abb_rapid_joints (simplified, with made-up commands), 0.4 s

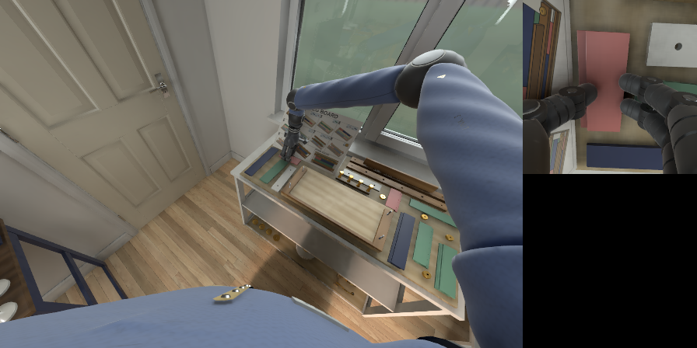R joints 96 6 -124 70 -59 17 1, 897 27 785, 0 1 -100, -91 41 0, 24, tips 0 -26 177, 15 19 179, -15 23 178. Torso joints 693. Base. Camera 134 15 1505, 63 15 -76, 23 -97 0
MoveAbsJ [96.1,6.1,-124.2,69.9,-59.4,16.7,0.6], v10, fine, tool0;
g_MoveTo 24.3;
Set_thumb [0.0,-25.6,177.0];
Set_index [15.2,19.2,178.9];
Set_middle [-15.2,23.2,178.0];
Set_torso [693.4];
Set_base [0.0,0.0,0.0];

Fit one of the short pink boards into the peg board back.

MoveAbsJ [96.4,6.3,-124.1,70.4,-59.4,16.5,0.8], v10, fine, tool0;
g_MoveTo 7.9;
Set_thumb [0.0,-13.9,173.6];
Set_index [15.2,11.1,175.7];
Set_middle [-15.2,15.4,175.9];
Set_base [0.1,0.1,0.0];
